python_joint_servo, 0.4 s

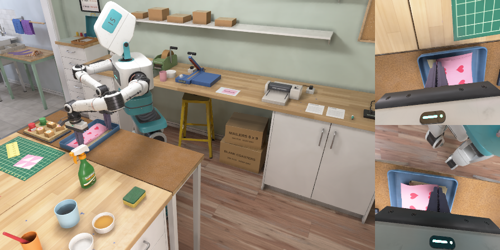R joints 90 -9 -98 103 -92 83 74, 261 111 906, 0 0 -100, -62 79 0, 3. L joints 102 52 -114 106 -87 74 90, 448 259 906, 0 0 -100, 62 -78 0, 3. Torso joints 385. Base. Camera 443 1772 1837, -35 -79 -50, -91 42 -2
right.servo_j([1.562, -0.163, -1.707, 1.789, -1.612, 1.444, 1.291])
right.gripper.move(0.003)
left.servo_j([1.779, 0.904, -1.983, 1.843, -1.513, 1.298, 1.573])
left.gripper.move(0.003)
torso.move(0.385)
base.move(0.000, 0.000, 0.000)

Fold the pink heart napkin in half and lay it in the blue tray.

right.servo_j([1.568, -0.163, -1.700, 1.790, -1.605, 1.450, 1.291])
right.gripper.move(0.030)
left.servo_j([1.784, 0.908, -1.979, 1.843, -1.508, 1.304, 1.568])
left.gripper.move(0.032)
